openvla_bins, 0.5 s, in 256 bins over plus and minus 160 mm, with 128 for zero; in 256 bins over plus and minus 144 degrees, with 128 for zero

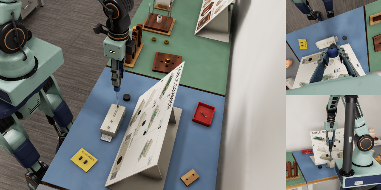R -88 -65 951, -8 65 76, 32 -70 64, 31. Base. Camera 1750, 7 -65 -76

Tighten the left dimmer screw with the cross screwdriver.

127 126 125 131 100 96 0 128 128 128
